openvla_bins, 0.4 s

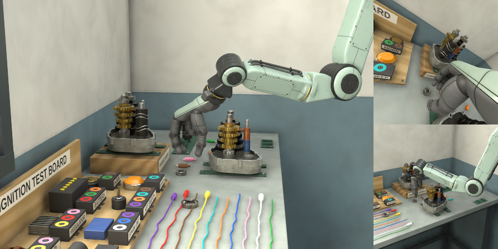R 8 70 1499, 0 98 20, -80 -12 59, 40, tips 19 26 149, 30 85 150, 8 85 150, -14 48 80. Base. Camera 457, 0 -98 -21

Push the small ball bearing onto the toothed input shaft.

111 147 142 127 171 138 85 128 128 128 128 127 128 128 129 128 128 129 128 128 128 128
